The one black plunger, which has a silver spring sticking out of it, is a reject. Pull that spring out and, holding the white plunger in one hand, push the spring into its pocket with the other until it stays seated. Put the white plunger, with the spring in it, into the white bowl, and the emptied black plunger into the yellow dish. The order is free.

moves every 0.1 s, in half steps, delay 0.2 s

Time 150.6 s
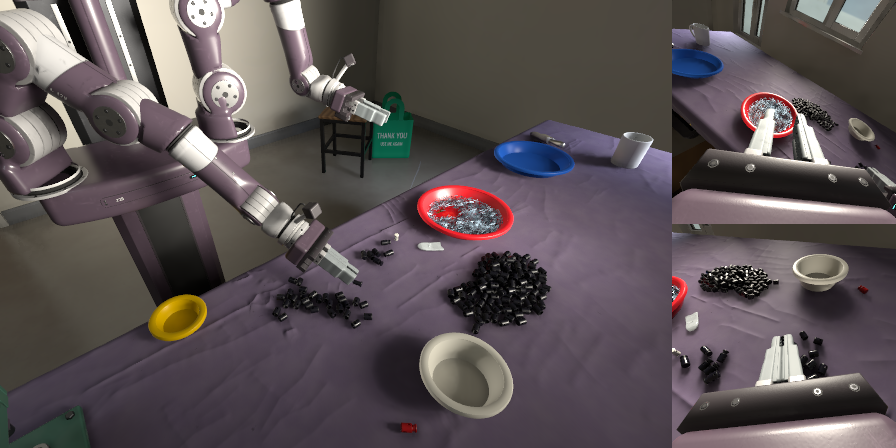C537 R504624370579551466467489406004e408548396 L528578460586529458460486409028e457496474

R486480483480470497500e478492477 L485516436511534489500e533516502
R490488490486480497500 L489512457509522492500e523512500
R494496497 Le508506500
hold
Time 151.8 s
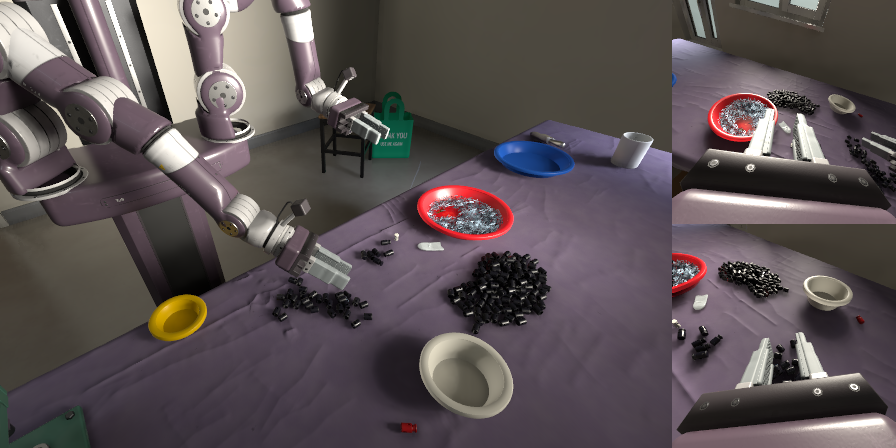C537 R502621367583550477489473404043e404544390 L525582446575527440438499421028e463500474

R497504503501492533500
R497506503503488531500
R497506503505484528500
R497510506511480526500
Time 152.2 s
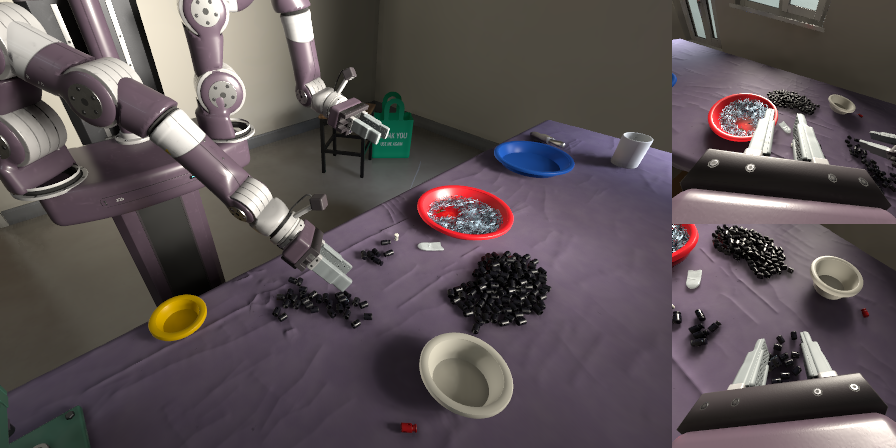C537 R502622367572566480499471404046e408538390 L525582446575527440438499421028e463500474

R497512506513478521500
R497510506514476517500
R499510510515472513500
R500508508517470506500
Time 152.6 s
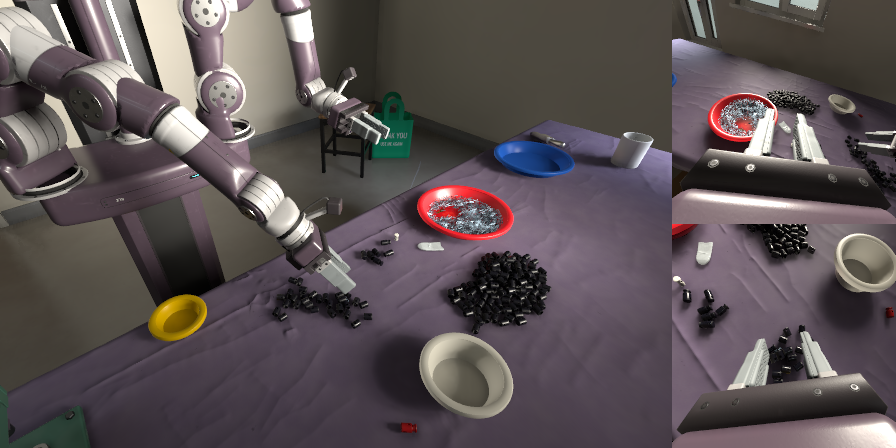C537 R502624368561579495518480404046e410538386 L525582446575527440438499421028e463500474

R500510508517468500500e507534470
R500510508518468496500e513528468
R501508507518470493500e514530469 Le499502501
R501506507516472490500e512532472 Le503500503
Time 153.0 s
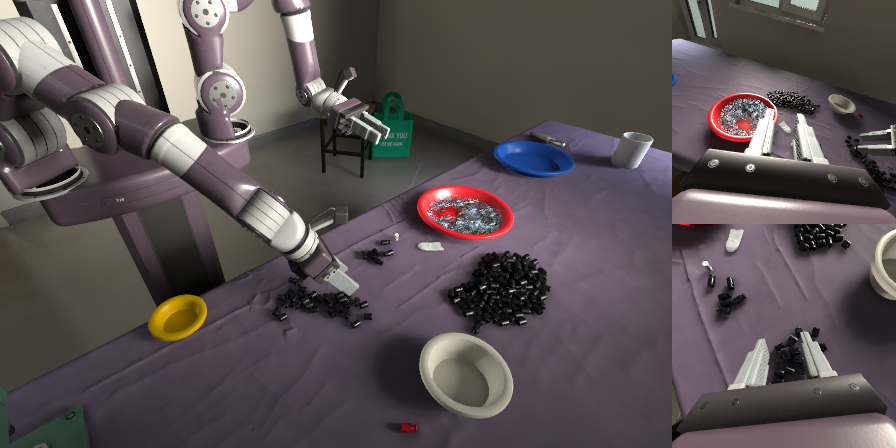C537 R502627370556581517539492408046e411546381 L525582446575527440438499421028e463500474

R501506507514474489500
R499502504511480489500e511522477
R497502503507486493500
hold
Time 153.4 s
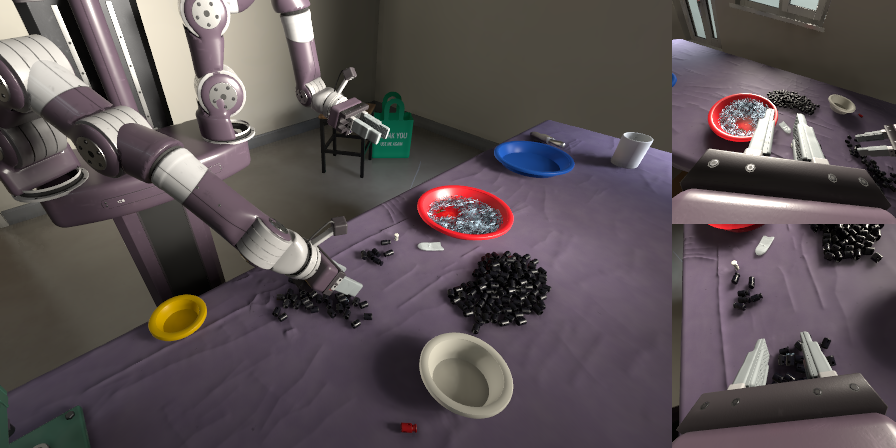C537 R503629372556573539558499418046e414553374 L525582446575527440438499421028e463500474

R499500501501498499500e506500497
Re504496499
hold
hold
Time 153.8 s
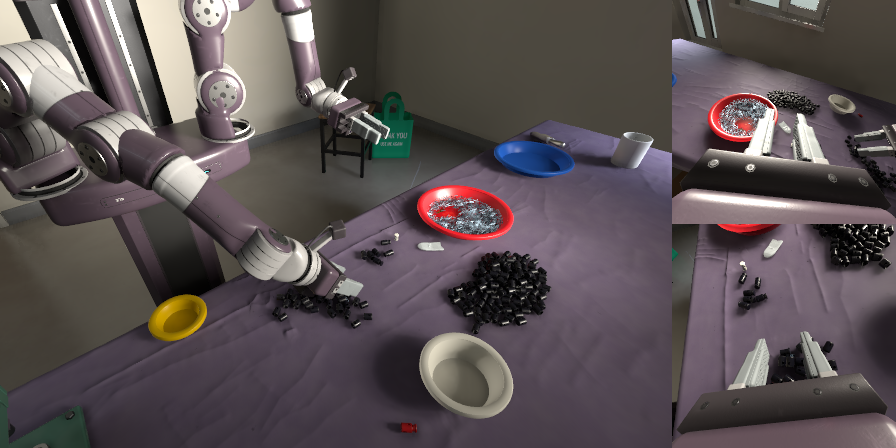C537 R503629372556572542560500420046e415553373 L525582446575527440438499421028e464500474

R497498500
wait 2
R499500501500500500475
R500502503e507494499 Le499500499
R500506506e508496500
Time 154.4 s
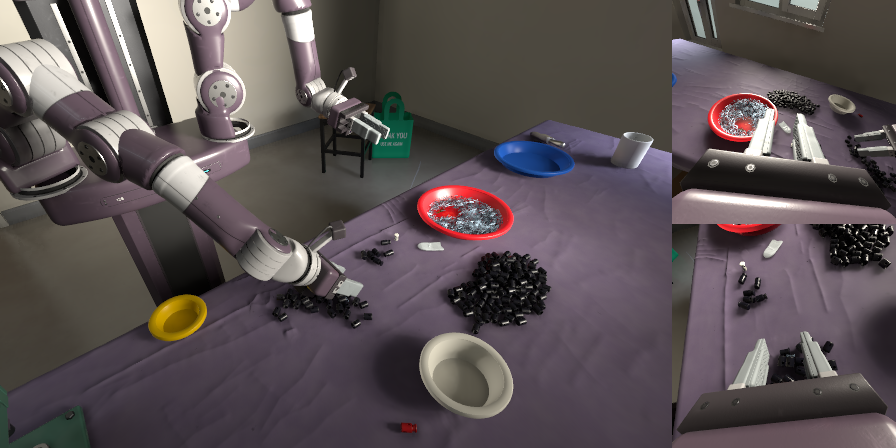C537 R503629372556572542560500420044e415553373 L525582446575527440438499421028e464500474

R500510508e507500501
R500510508e506506503
R501510507e503508503
R499514504e504512501
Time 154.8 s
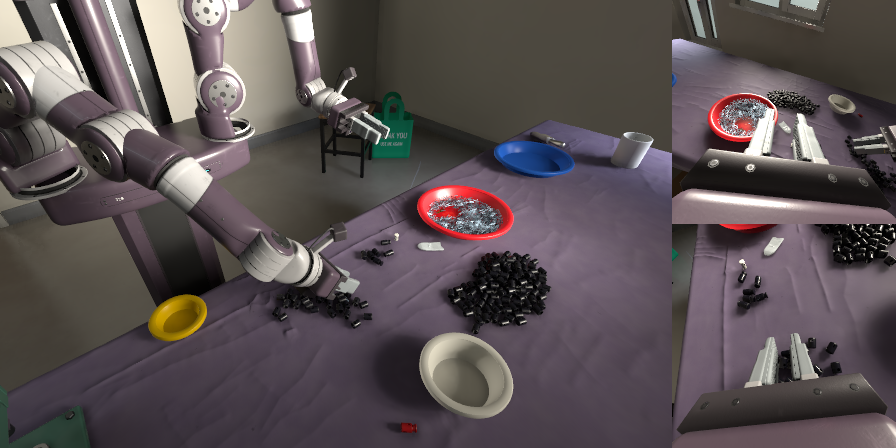C537 R503631374555572542560500420021e417553373 L525582446575527440438499421028e464500474

R499516501
R497516500
R497514500
R497510500
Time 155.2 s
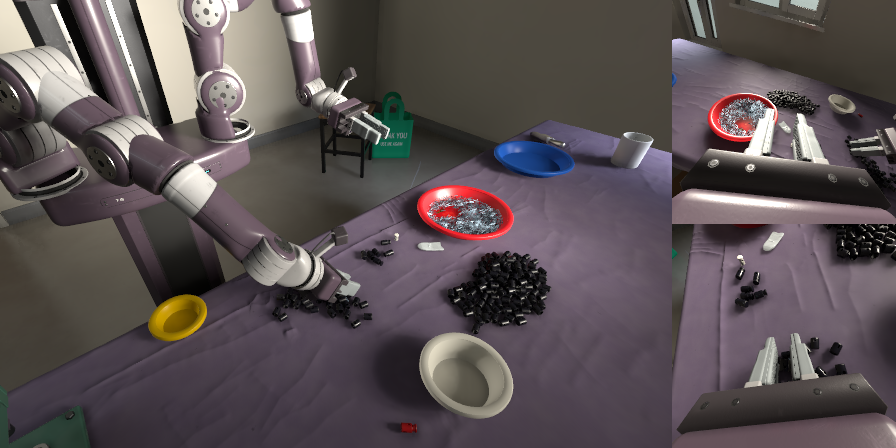C537 R503635374555572542560500420021e418556373 L525582446575527440438499421028e463500474

R500508500
hold
hold
hold
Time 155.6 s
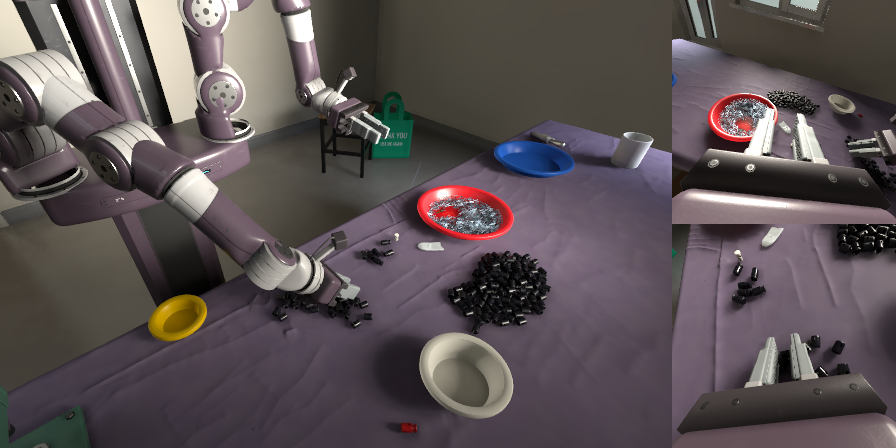C537 R503636374556572542560500420020e418557373 L525582446575527440438499421028e463500474

R497504500500500500480
hold
hold
hold
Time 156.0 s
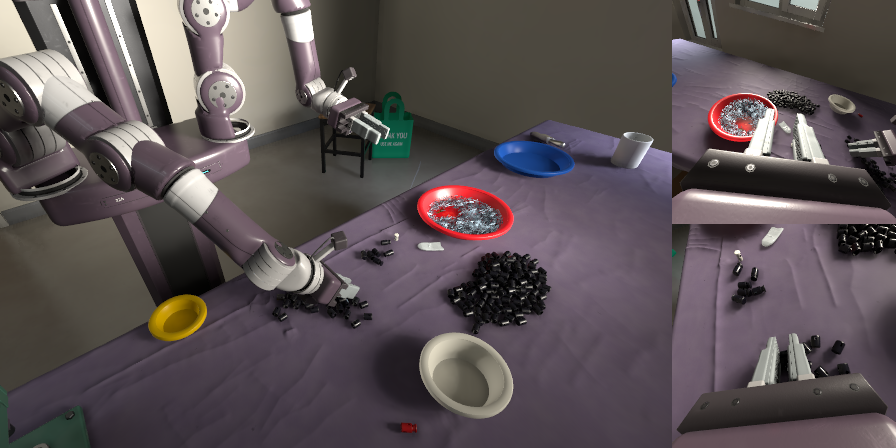C537 R503636374556572542560499420016e418557373 L525582446575527440438499421028e464500474

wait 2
R497496500
R497486500
R490468499
R479454496
R455452491500502503500
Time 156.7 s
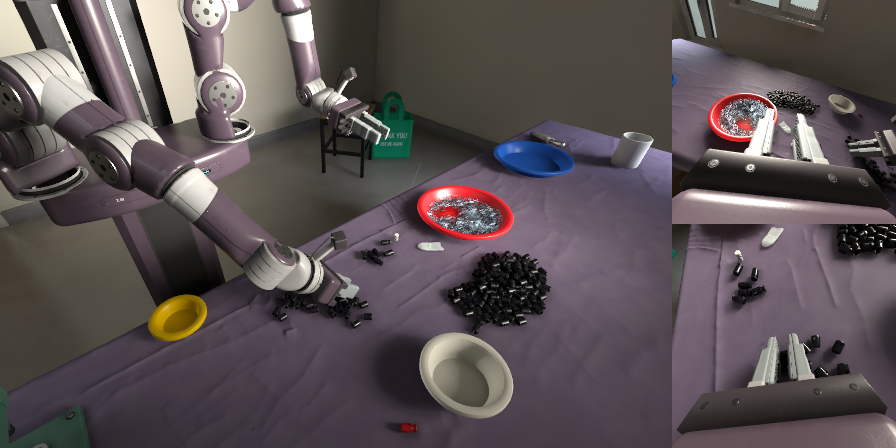C537 R503636374556572542560500420016e417556373 L525582446575527440438499421028e463500474

R434452487500504503500
R415460485500506503500
R404468482500506503500
R397478481499504504500
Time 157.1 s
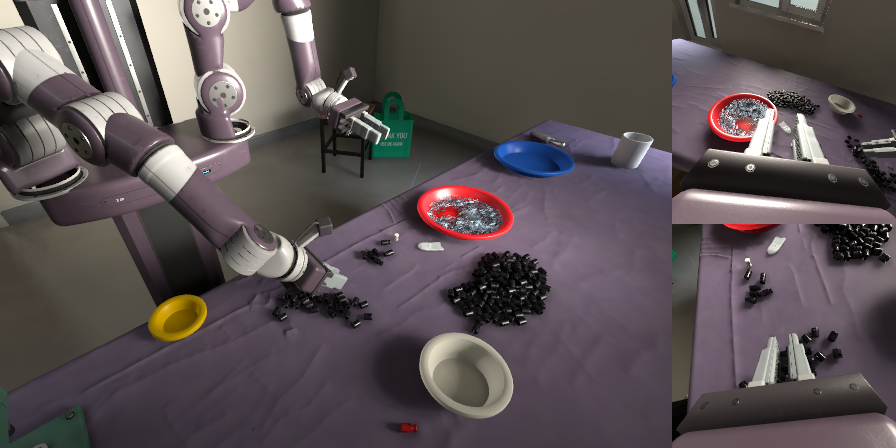C537 R493625372557572540558499418016e408541374 L525582446575527440438499421028e463500474

R394488478499504504500
R391496478499506504500
R391500478500506506500
R390500479500506506500
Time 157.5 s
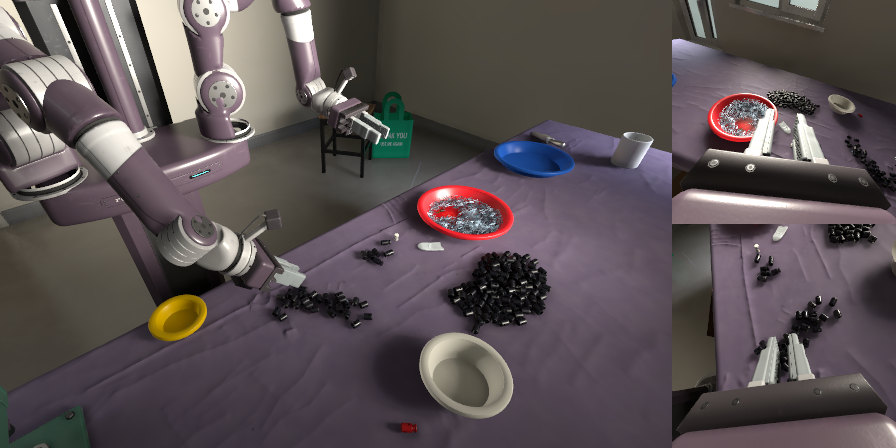C537 R475621368558573536554499416016e397533374 L525582446575527440438499421028e464500474

R388502478500506503500
R388502478500506503500
R390506477499506504500
R394512478499506504500
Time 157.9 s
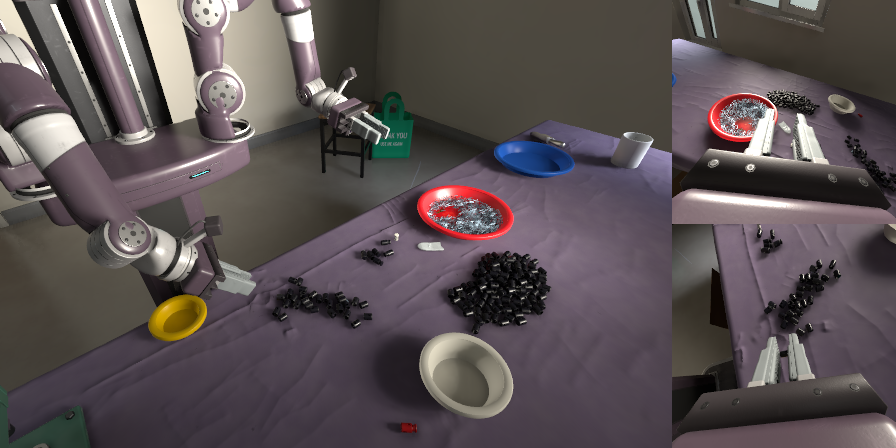C537 R449621363558574532549500413016e380526376 L525582446575527440438499421028e464500474

R403518481499506504500
R421520485499504504500
R445518490499502504500
R469512494500502503500
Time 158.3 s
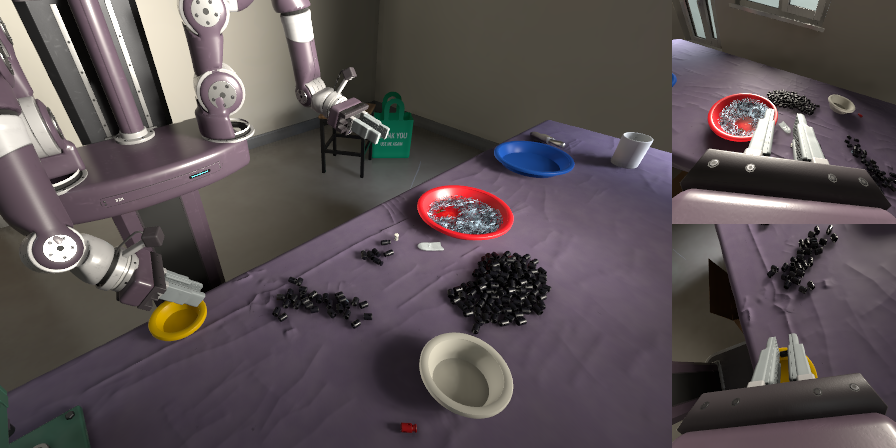C537 R428624359559576529545499411016e372522374 L525582446575527440438499421028e464500474

hold
R497500500
hold
R497500500
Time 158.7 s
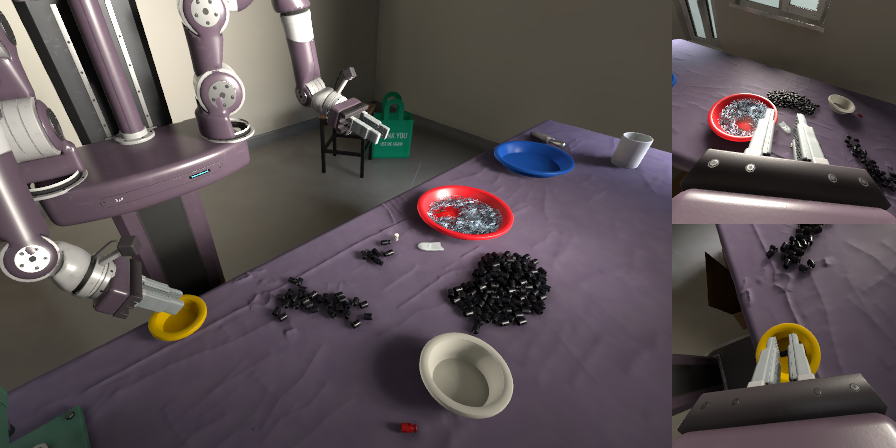C537 R423626358558577528544500410016e371522372 L525582446575527440438499421028e464500474

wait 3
R500506500
R499516499e507508484
R499526499e513514476
R499534499e514518475
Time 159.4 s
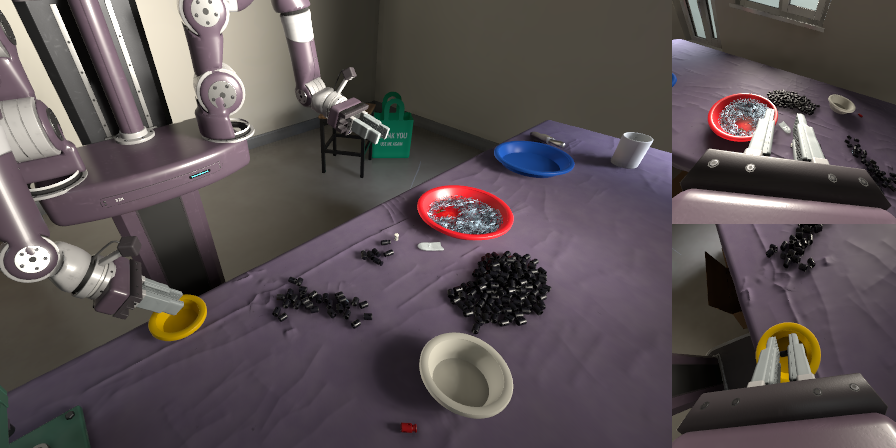C537 R423627358558576528544500410016e372523371 L525582446575527440438499421028e464500474

R499532499e511520477
R499526499e510516482
R499516499e507512487
R499510501e506506492
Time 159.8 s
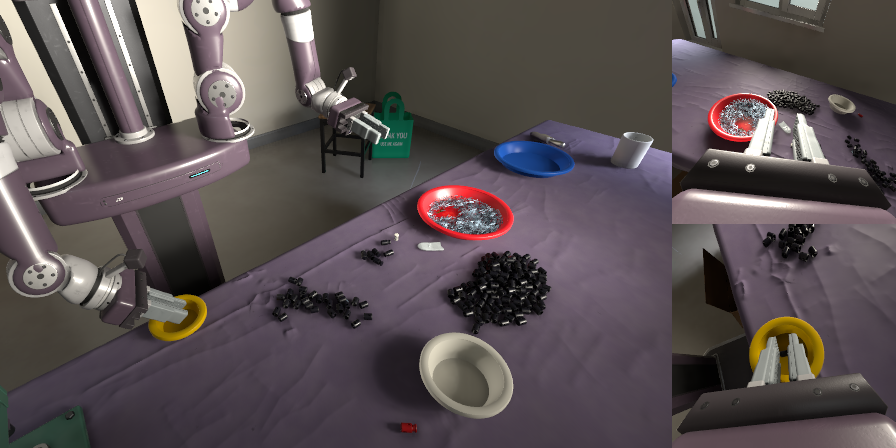C537 R423633357558576529544500410016e375527366 L525582446575527440438499421028e464500474

Re501502496
R499502501500500500510
R499502501501500501505
hold
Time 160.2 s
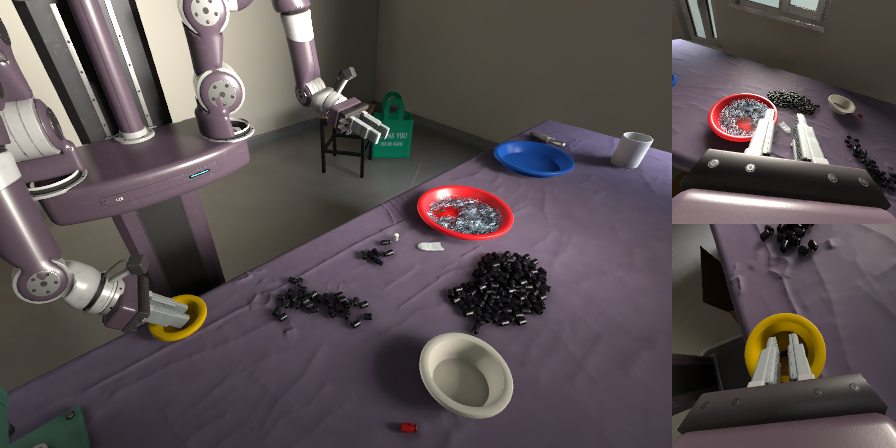C537 R423635357558576528544500410016e375527365 L525582446575527440438499421028e464500474

R499498499
hold
hold
hold
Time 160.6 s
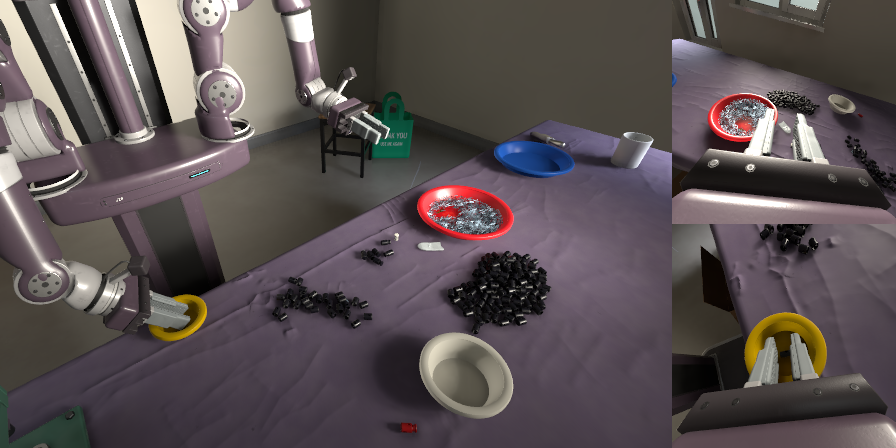C537 R423635357558577528544500410021e375527365 L525582446575527440438499421028e464500474

R496488499e500486497 Le499500499
R492474497
R493456496
R500444497499500501500
R527446504497500503500
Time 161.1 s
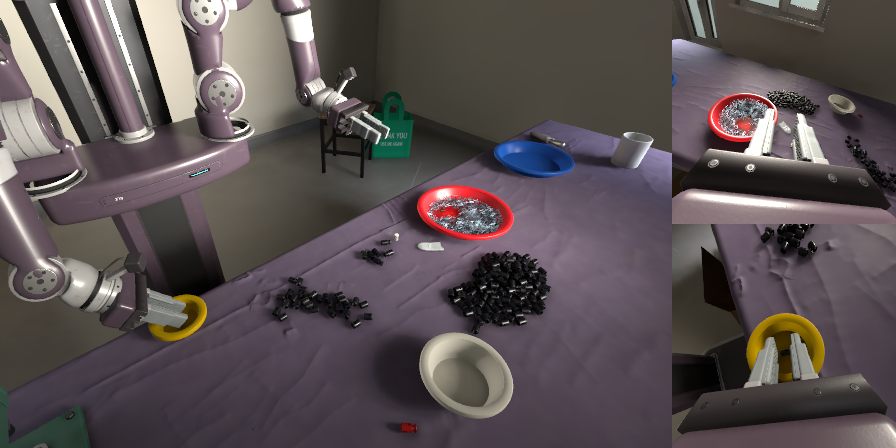C537 R422632357558577528544500410021e374523365 L525582446575527440438499421028e464500474

R554460512497500506513
R579476518499498507500
R592490519497500508500
R599496520497500508500
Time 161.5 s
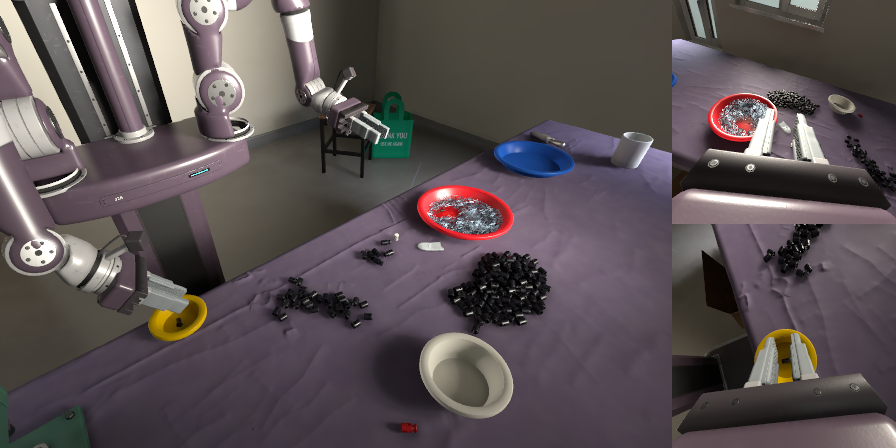C537 R427623358556579526543499410021e376516369 L525582446576527440438499421028e464500474

R599496523497500508500
R599496523496500507500
R597498522496502507500
R597498522496502507500
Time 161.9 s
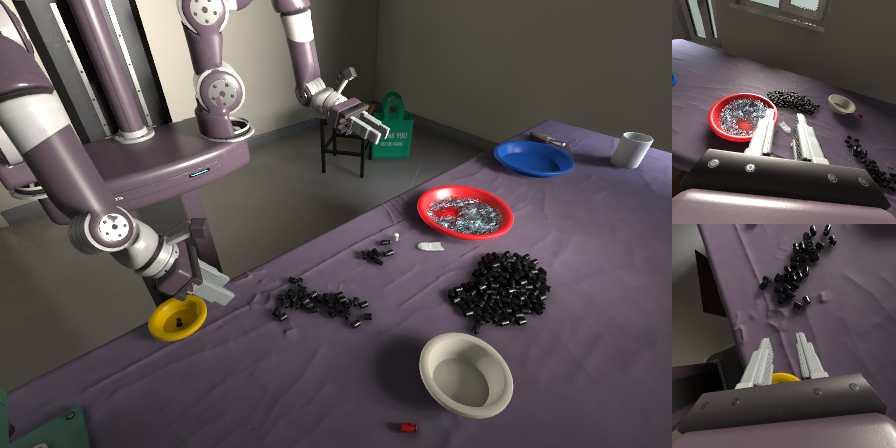C537 R447622362550583525544501410034e389516372 L525582446576527440438499421028e463500474

R597498522496500507500
R599498520496500507500
R599502520494500508500
R596508520494502508500
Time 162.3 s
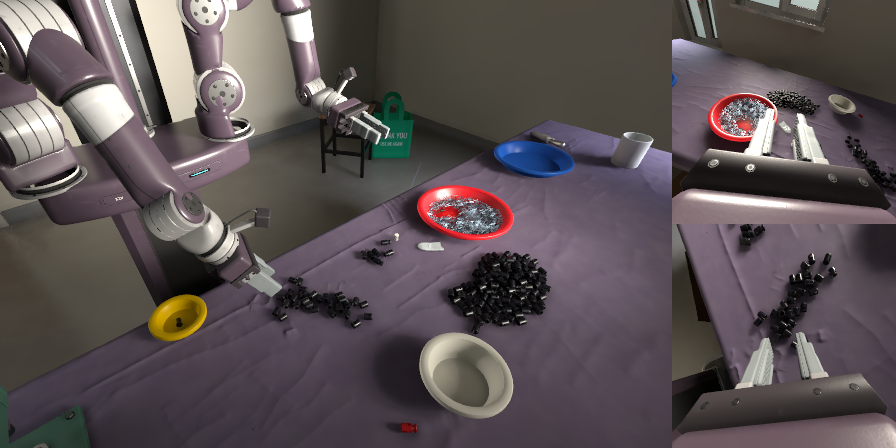C537 R471622367543588522544501410034e407519375 L525582446576527440438499421028e463500474

R596516520496502507500
R593524520496500507500
R586530519494500506500
R565528515496502504500
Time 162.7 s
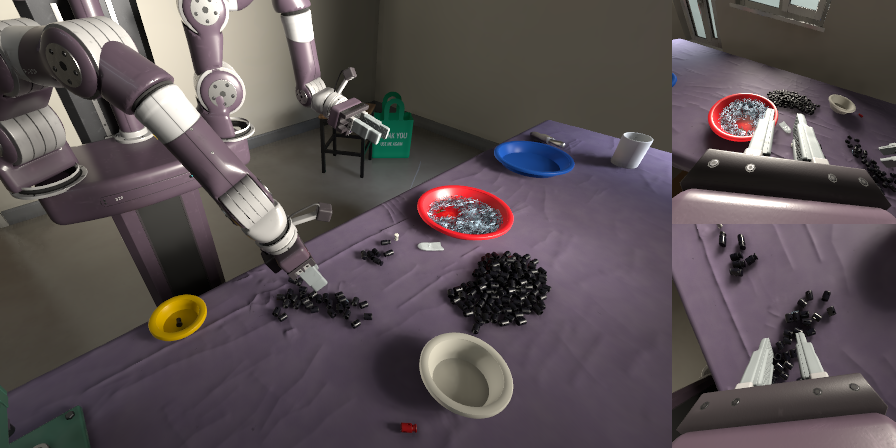C537 R489624370538591519543501410034e419525377 L525582446576527440438499421028e463500474

R544522510
R524512504499500499500
hold
hold
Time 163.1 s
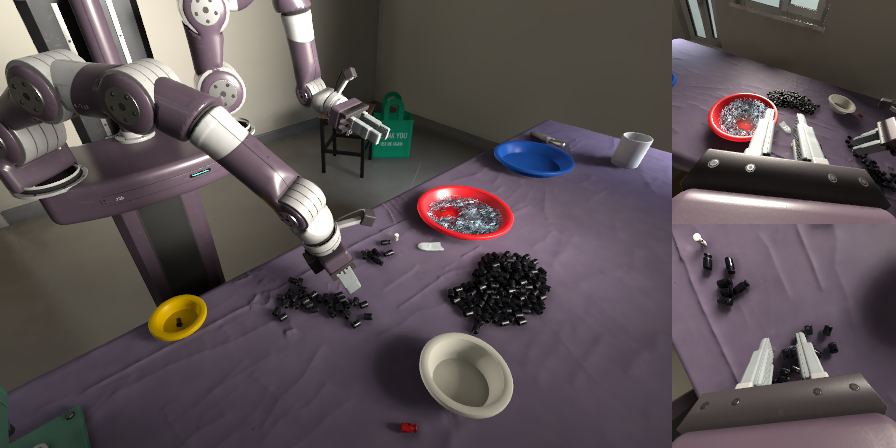C537 R504630373533593516543501410034e428538379 L525582446575527440438499421028e463500474

hold
hold
R497500500500500500473 L500510492504506501504
R497504500 L502526482507512504500
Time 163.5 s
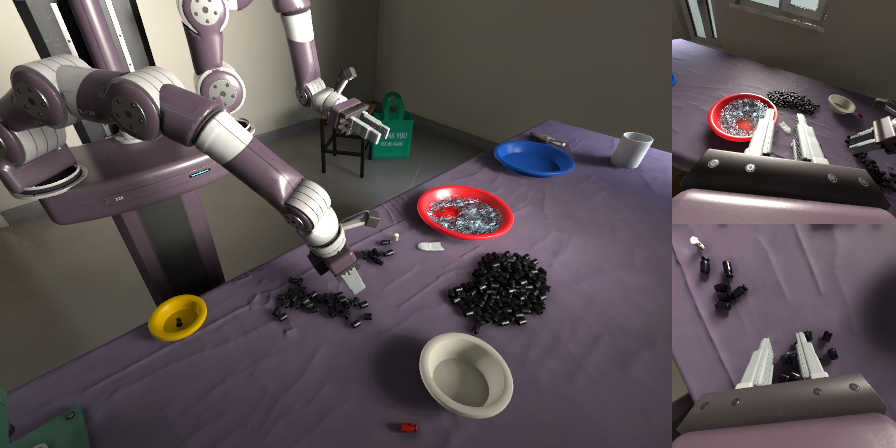C537 R505631373534593516543500410034e429539380 L525582446575527440438499421028e463500474

R496508499 L506546469511520506500
R496508499 L507560462514526509500
R496510499 L510568459515528510500
R496514499 L510568459517530509500
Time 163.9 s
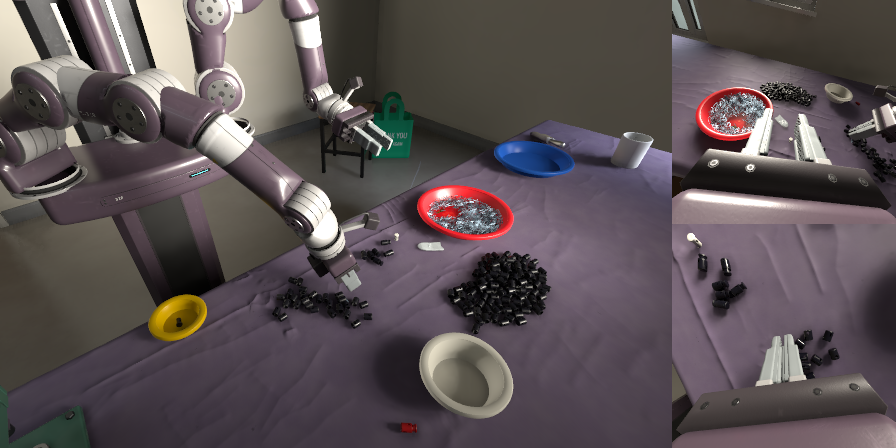C537 R505632373534593516543500410004e429540379 L527591440565535433428501430032e470505473

R496516499 L509568458518530510500
R496516499 L507568459518530510500
R493512499 L507568459518528510500
R489506497 L509568460518528510500
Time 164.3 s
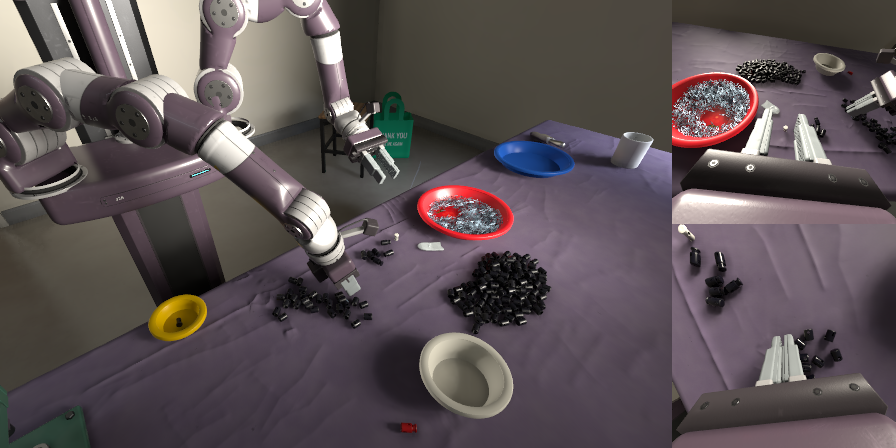C537 R504636373534593516543500410004e429543379 L530606431547548426415503448032e481513470

R487500496 L507568462517530509500
R489498494 L509566463517528509500
R487498496 L509556469514524509500
R487496496 L506542475511518506500
